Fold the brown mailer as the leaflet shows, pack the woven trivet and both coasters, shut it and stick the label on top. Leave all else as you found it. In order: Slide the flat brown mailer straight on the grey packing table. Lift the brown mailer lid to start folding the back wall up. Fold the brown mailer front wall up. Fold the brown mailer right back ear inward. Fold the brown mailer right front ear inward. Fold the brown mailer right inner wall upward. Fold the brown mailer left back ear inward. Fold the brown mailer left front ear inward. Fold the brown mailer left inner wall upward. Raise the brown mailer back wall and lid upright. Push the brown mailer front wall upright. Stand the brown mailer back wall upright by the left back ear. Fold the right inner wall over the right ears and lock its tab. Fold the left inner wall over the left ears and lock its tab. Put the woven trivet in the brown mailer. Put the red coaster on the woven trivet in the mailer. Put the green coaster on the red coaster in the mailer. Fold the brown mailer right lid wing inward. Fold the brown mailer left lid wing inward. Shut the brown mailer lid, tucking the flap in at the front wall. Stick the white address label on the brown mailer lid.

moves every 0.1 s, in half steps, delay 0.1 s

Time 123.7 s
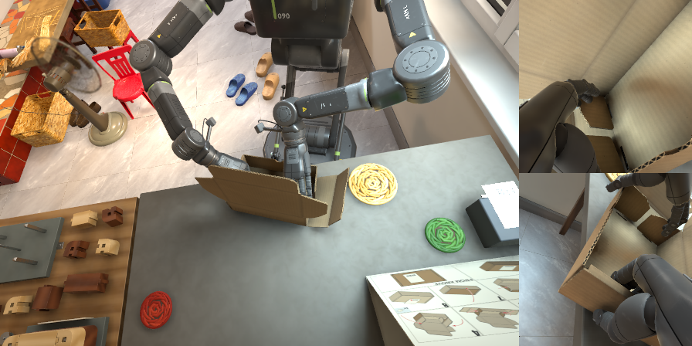C560 R450690351500600500595500470003t516540623i521557625m504558624r488559621l472558610e394622422 L499681339529595487526505597096t515525616i521381617m504382618r486382616l472390598e564605358

L507426512503504501500t501499501i500505503m500503502r501504502l500503503e520450498
Rt504536479i498476488l501497499 L514426508503514505500t500491505i500511507m500509506r500510504l500509507
L520442507505526509500t500487507i500513508m500511507l500511508
L527460503506534510500t500488506i500514506m500512505r500512503l501509506
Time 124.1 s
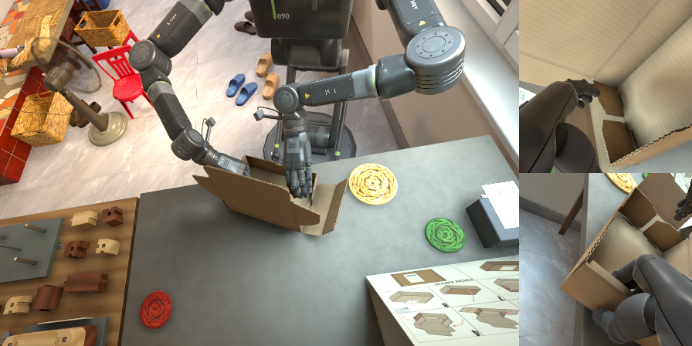C560 R449690351500600500595500469002t517540623i521558625m504558624r488558621l473556609e393622423 L501668340527596488531503595096t515522618i521386621m504386621r487390619l471393601e573596358

L526472501506536510500t500492504i500514504m500512503r500509501l501508504
L526480501504536511500t500495503i500511502m500511502r500512501
L524480502504536511500t500491502i500509501m500510501r500513500e582484522
L526480501504538511500t500489501i500510500m500511500r500511500
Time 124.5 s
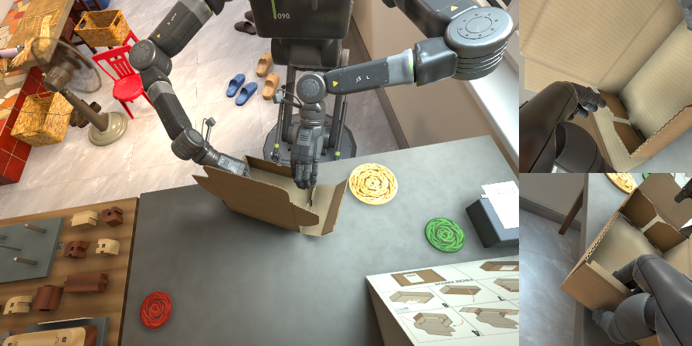C560 R449690351500600500595500469002t517540623i521558625m504558624r488557621l473556609e393622423 L505663341516598486554503584095t515511623i520403626m504400625r487404622l472402606e589593362

L525480499504538511500t500490501i501509500m500511500r500505500
Rt503535479 L525480499504536511500t500489500i501503500m500505500r500503500l500503502
L524480502506536510500t500495500i500503500m500504500l500508503
L526480501506536510500t500496500
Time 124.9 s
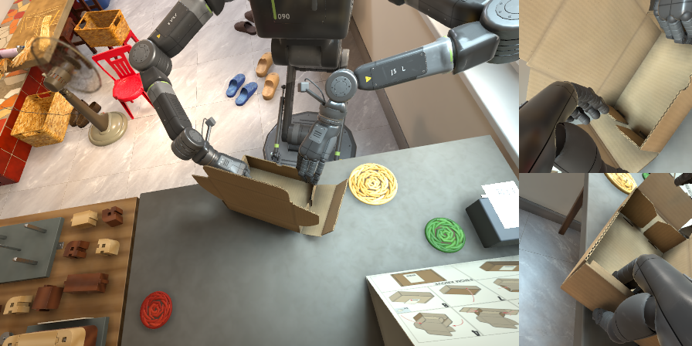C560 R449690351500600500595500469002t517540623i521558625m504558624r488557621l473555609e393622423 L510659341505599486573506568072t515498625i521411626m504411625r487412621l472404606e603591369

L525480499505536513500i500499500m500501500l500505502
L525480499505538513500t500488500i500504500m500503500e547480533
L525480499504538511500t500498500i500501500m500501500
L524478498504536511500t500492500i500504500m500503500
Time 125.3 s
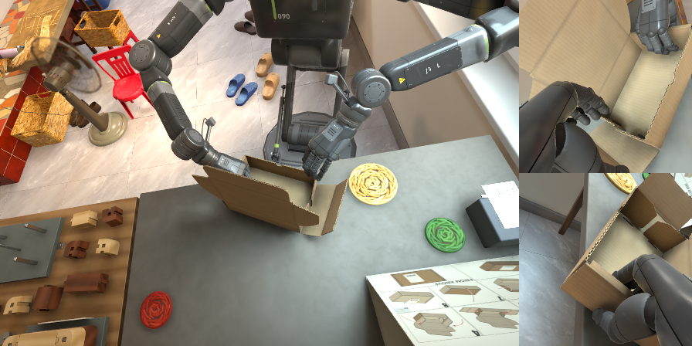C560 R449690351500600500595500469002t517540623i521558625m504558624r488557621l473555609e393622423 L514656341494599490588510547063t515491625i521414626m504413625r487413621l472410609e613588375

L524482498504536511500t500503500i500499500m500499500
L532488491504538511500
L543498487503538510500m500499500
Rt502535480m500489494r500498500 L556510477502538508500
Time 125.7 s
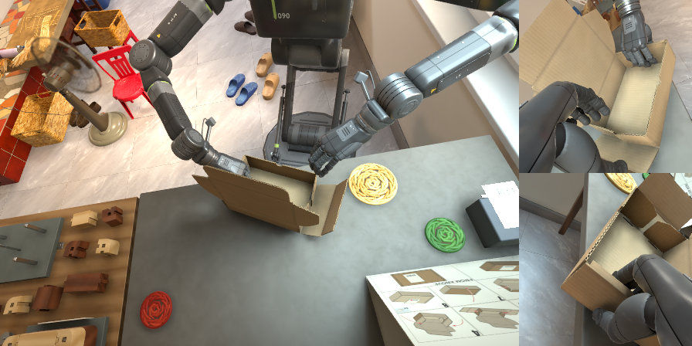C560 R449690351500600500595500469002t517540623i521558625m504558624r488557621l473555609e393622423 L520653339484599495595516525063t515492625i521414626m504413625r487413621l472411609e619591380

L566518471501540509500
L572524465501540509500
Rr500497499 L574526464501540509500
L570526465501538509500
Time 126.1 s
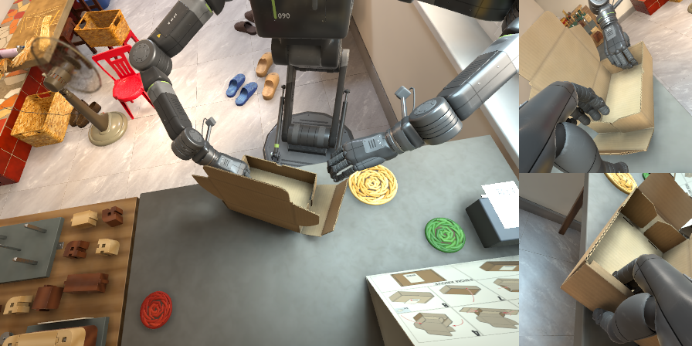C560 R449690351500600500595500469002t516540623i521558625m503558624r488557622l473555609e393622423 L533657333478598501598522499064t515493625i521414626m504413625r487413621l472411609e621600382

L564524468499534510500
L550518474499528505500
R501500502 L536512482499520503500
L517504493
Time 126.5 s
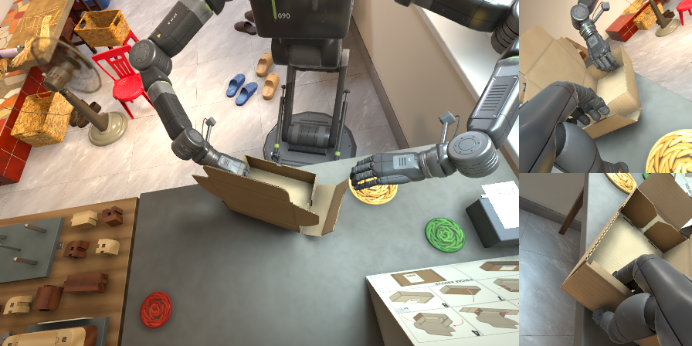C560 R449690351500600500595500469002t516540623i521558625m503557624r487557621l473555609e393622423 L545661327473596506594528478064t515493625i521414626m504413625r487413621l472411609e618605379

L506502499
hold
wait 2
L491512492499504503500
L480528481500508504500
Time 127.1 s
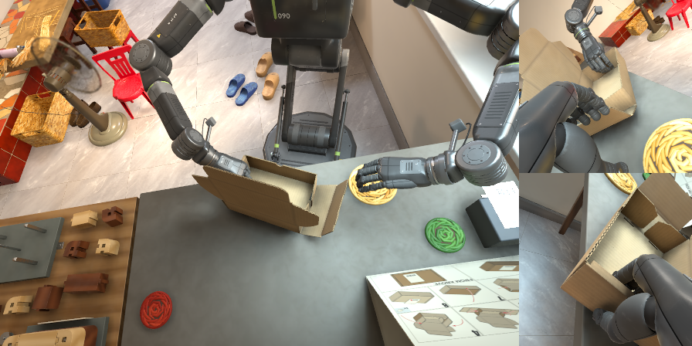C560 R450690351500600500595500469002t516540623i521558625m503557624r487557621l473555609e393622423 L546662326473596507593528476064t515493625i521414626m504413625r487413621l472411609e616606378

L470544471501512506500
Rt501535480r501497499l500498499 L465548467502512508500e431550461
L460538474502512508500e434552469
L455522489503508505500
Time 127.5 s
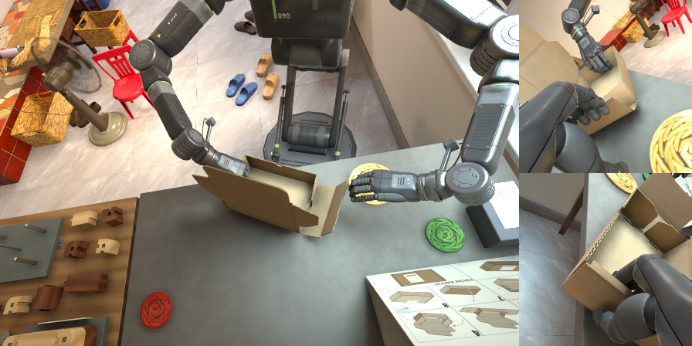C560 R450690351500600500595500469002t516540623i521558625m503557624r488557621l472555609e393622423 L540671320469594511589533469064t515493625i521414626m504413625r487413621l472411609e604615371

L451494503
L452478516
L447468524
L444470527
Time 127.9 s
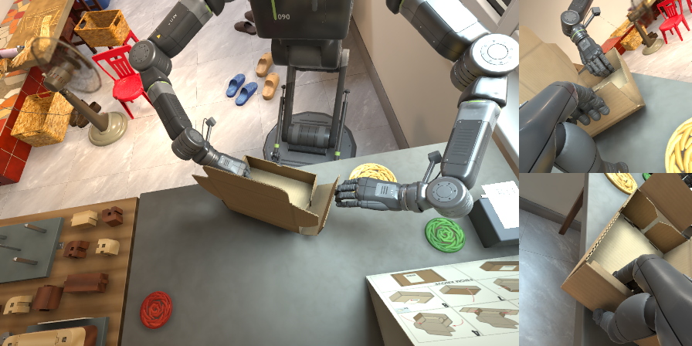C560 R450690351500600500595500469002t516540623i521558625m503557624r488557621l472555609e393622423 L531670321468594513588534467064t515493625i521414626m504413625r487413621l472411609e601616369

L440474528
L438480529e489490493
L438488529
L438496529
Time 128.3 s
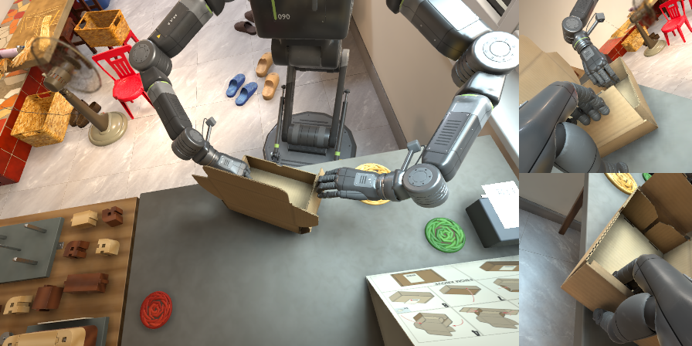C560 R450690351500600500595500469002t516540623i521558625m503557624r488557621l472555609e393622423 L519666326468594512588534467064t515493625i521414626m504414625r487413621l472411609e600614368

L436508530
L440516528i500499500
L448528523498502497500i500498500
Rt500535480i499475487l501498500 L458536519496502493500t500499500i500500499m500502500r500502500l500502500e471506489
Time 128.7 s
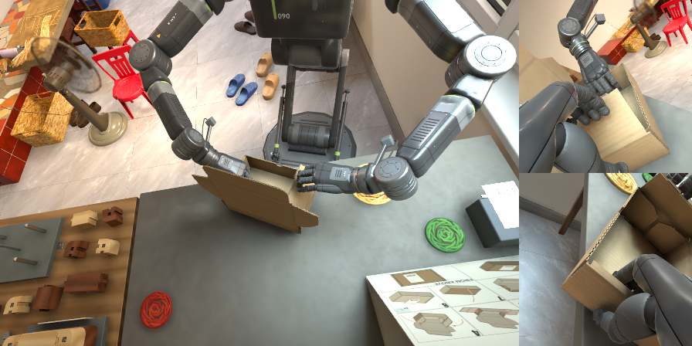C560 R450690351500600500595500469002t516540623i521558625m503557624r488557621l472555609e393622423 L508668331468594513588534467064t515493625i521414626m504413625r487413621l472411609e596616367

L470542515494500490500t500493500i500502500
L479540512495500487500t501483499i500508500m500504500r500505500l500505500
L488536507493500483500t502469495i500516499m500508499l500503500
L491532505491500480500t503466491i500520497m500511498r500508500l500507500
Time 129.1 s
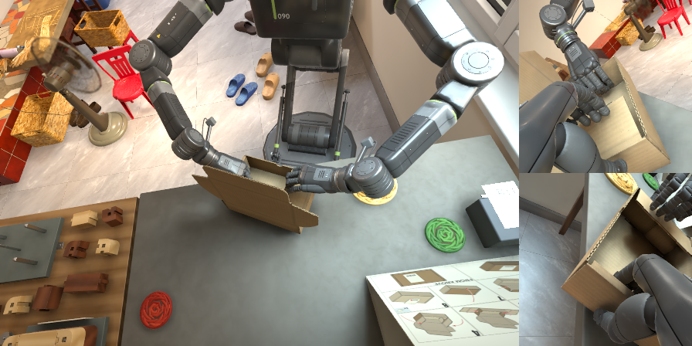C560 R450690351500600500595500469002t515540623i519558625m503557624r488557621l472555609e393622423 L501675333474596510590528466055t515486625i521417626m504417625r487415621l472414609e591617365

L493528504491500475500t503463488i499519496m500512498
Rt501535481i501476489l502499499 L491532508491500473500t502475493i499510498m500505499
L491534508490502471500t501480495i500509498m500505500r500506500l500506500e466476485
L491534508489502469500t501486497i500505499m500502500r500507500l500507500e462474485
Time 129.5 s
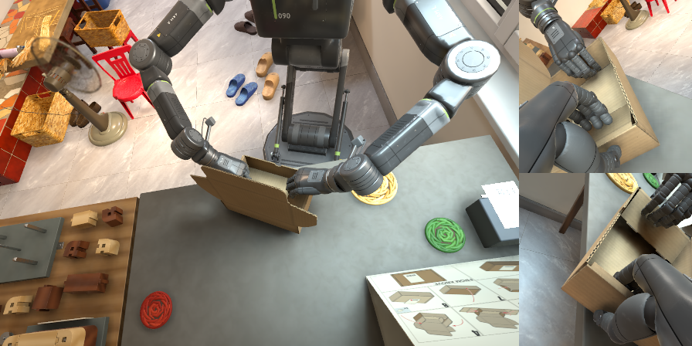C560 R449690351499600500595501469003t515539623i519557625m503557624r488556621l472554609e393622423 L502681333493600503593508465026t515472622i520433623m504428623r487423621l472421609e586612362

Rt502536480l500499500 L492526507490502474500t501489498i500500501m500501501e465478488
L494520506492500482500t501486497i500500501e475486493
L500512504t503472490i500508498m500504499
L502508503t504465485i500514496m500507498
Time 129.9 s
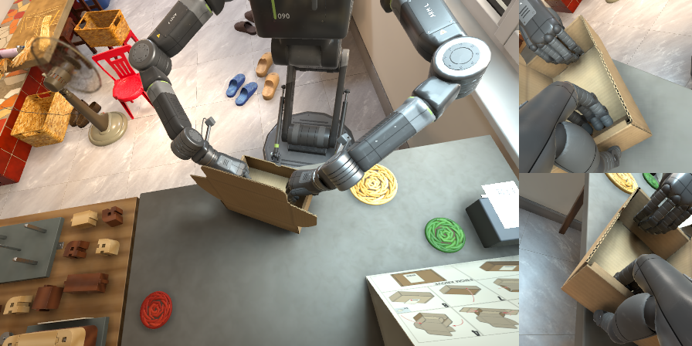C560 R449690351500600500595500469003t515539623i518557625m503557624r488556621l472555609e393622423 L502685332509600496593490465026t515473623i520434624m504430624r487429621l472427609e581608361

L503506501502500503500t505463483i500517495m500509497
L499506503t505465484i499519494m500510498r500506500l500506500
L499506503502502503500t505465483i499520493r500507500l500507500
L501508502502502503500m500511497
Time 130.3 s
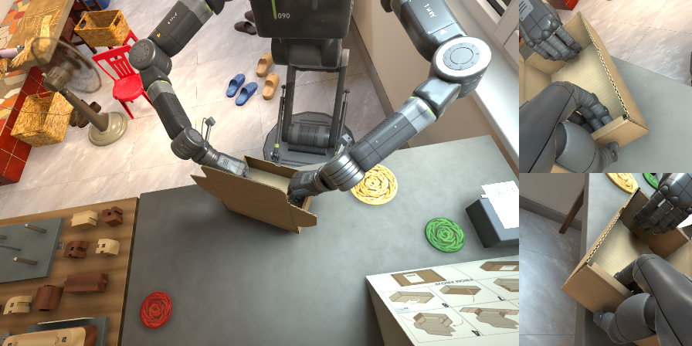C560 R449690351500600500595500469003t515539623i518557625m503557624r488556621l472554609e393622423 L503685332508600497593492465018t515468622i520435624m504433624r487432621l472430609e582609361

L504508500504500507500i500520493r501506498
L504508500505500509500
L504510500504500511500
Ri501476488r500498500l499499500 L503510501505500513500
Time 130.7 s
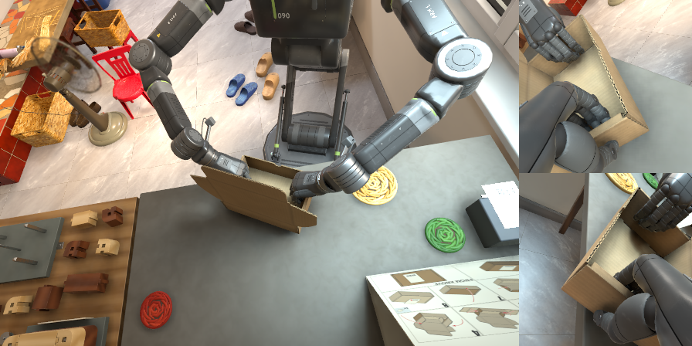C560 R449690351500600500595500469003t515539623i518557625m503557624r488556621l472555609e393622423 L504686332503600499593497464011t516464621i521439623m504438623r488437620l472434609e584612362

L504508502505500513500t504471485m500505498r500502500
L500508504506500515500t504471486i499518493m500507499r500502500l500501500
Ri499477488r500497499l500501500 L500508504505500513500m500508498l500504500
L502508503505500513500i499519492r500503499
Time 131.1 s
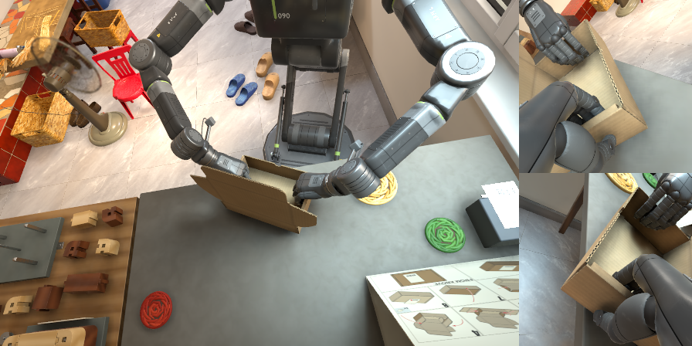C560 R449690351500600500595500468003t515539623i521557625m503557624r488556622l471554609e393622423 L505686331493600502593507465003t516459619i520441623m504440623r488439620l472435609e587615364

L501510502507500512500r500504499
Rr500497499l501499500 L503510501506500510500i501520491l501503499
hold
hold
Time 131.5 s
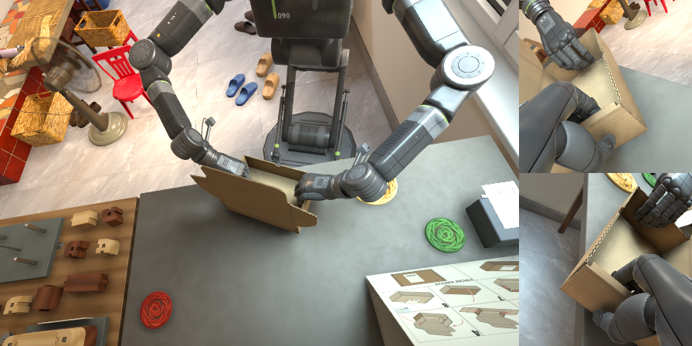C560 R449690351500600500595500468003t515539623i522557625m503556624r488556622l472555609e393622423 L505686331486599505592515465003t516458620i525441624m503440624r488439621l473437609e588618365

L500510504501500502500
hold
Lt502472485i490519489m501508496r500504499l499502500
hold
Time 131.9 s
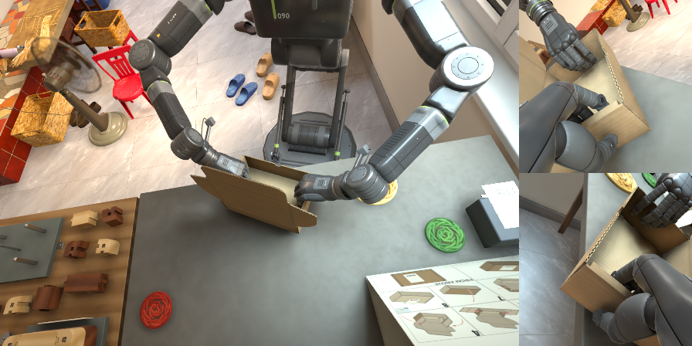C560 R449690351500600500595500468003t516539623i522557625m503556624r487556622l472555609e393622423 L505686331485599505592516465003t518459620i530443624m504441623r488439621l474438609e588618365

Li492521489r500505498
L500510504501500497500t503477489i498518492m501507497l501503499
L499512503498498492500t503480491i500516493m501506497
L498514504495498487500t503482493i499515494r501504499
